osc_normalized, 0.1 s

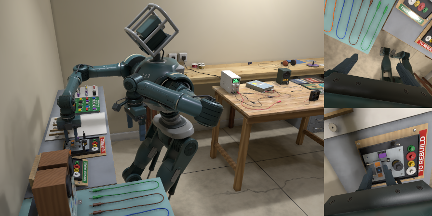R 486 -74 62, -1 -1 -100, -97 25 0, 30. L 283 289 232, 0 0 -100, 0 -100 0, 110. Base. Camera 647 1144 755, -45 -79 -41, -87 49 0

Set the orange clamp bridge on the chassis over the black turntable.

[-0.017, -0.125, 0.013, 0.000, 0.000, 0.000, 0.32, 0.000, 0.000, 0.000, 0.000, 0.000, 0.000, -1.00, 0.000, 0.000, 0.000]
